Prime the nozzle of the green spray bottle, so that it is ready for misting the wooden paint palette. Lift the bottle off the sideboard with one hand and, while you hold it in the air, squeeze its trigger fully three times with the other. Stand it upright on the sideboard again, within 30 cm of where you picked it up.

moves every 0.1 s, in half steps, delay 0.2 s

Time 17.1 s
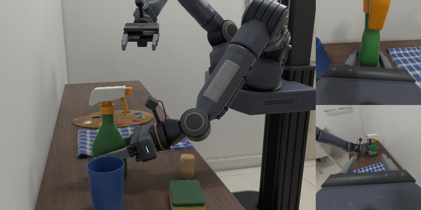C516 R484527506494537407400500507081e514468624 L464583437405531502502499600067e564506463

hold
L512498502
L529496501
L551490502
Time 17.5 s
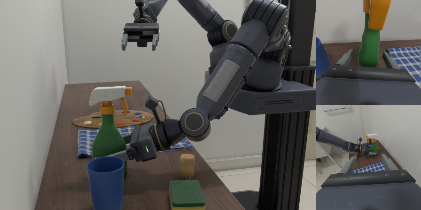C516 R484527506494537407400500507081e514468624 L464584437405531502502499600090e564506463

L569480502
L583474500
L592470500
L592472500
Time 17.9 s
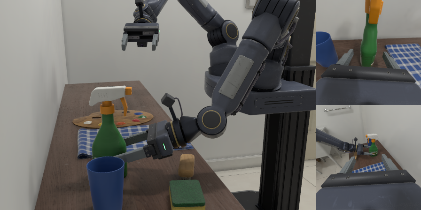C516 R484527506494537407400500506081e514468624 L476581436405531502502500600090e570502462

L583474500
L567480501
L549484501
L530490502
